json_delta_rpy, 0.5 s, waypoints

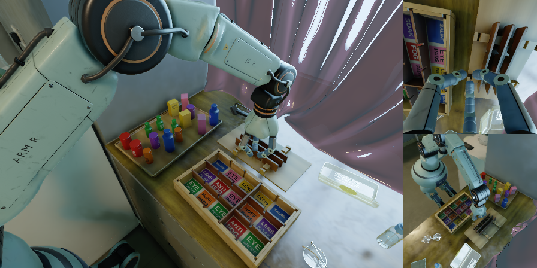R 546 -168 77, -3 1 -100, 87 -50 -3, 15, tips 0 -16 146, 13 7 146, -13 8 146. Base. Camera 102 -340 573, 55 48 -68, 64 -77 -3

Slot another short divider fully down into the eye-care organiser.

{"arm": {"position": {"x": 39.1, "y": 11.4, "z": -6.1}, "rotation": {"roll": -0.7, "pitch": -1.3, "yaw": 20.8}, "grip": 0.11, "thumb": {"thumb_x": 0.0, "thumb_y": -0.3, "thumb_z": 0.1}, "index": {"index_x": 0.5, "index_y": 0.4, "index_z": 0.2}, "middle": {"middle_x": -0.2, "middle_y": 0.2, "middle_z": 0.2}}, "base": {"forward": -0.2, "left": 0.0, "turn_left": 0.0}}
